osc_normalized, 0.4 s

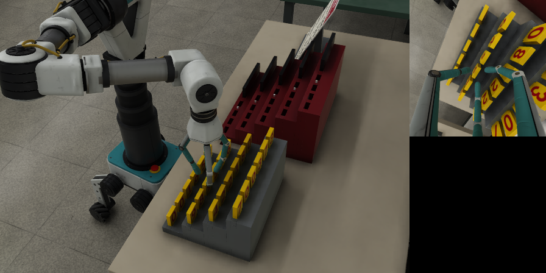R 554 -329 911, 0 -1 -100, 99 15 0, 40, tips 0 -26 199, 23 13 199, -23 13 199. Base. Camera 985 -941 1772, -41 59 -70, 85 53 -5

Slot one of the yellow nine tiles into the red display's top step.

[0.006, -0.012, -0.153, 0.019, -0.006, -0.014, 0.54, 0.000, 0.000, 0.000, 0.000, 0.000, 0.000, 0.000, 0.000, 0.000, 0.000, 0.000, 0.000]
